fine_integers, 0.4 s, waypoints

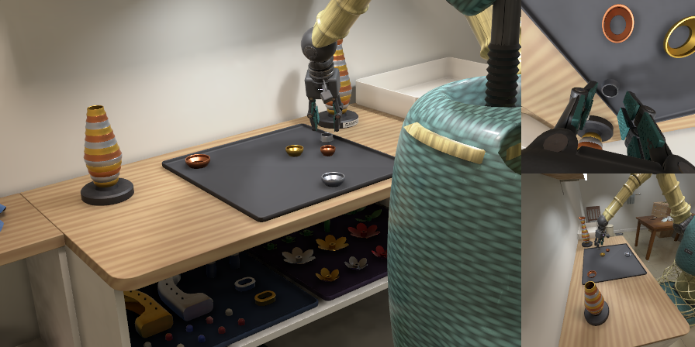R 809 -378 65, 20 -27 -94, 80 59 0, 45. Camera -550 918 669, 73 -57 -37, -63 -77 -5
80937,-37828,6498,12712,25220,-2234,4543

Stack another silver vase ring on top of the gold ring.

81016,-37689,3234,12708,25224,-2238,4543
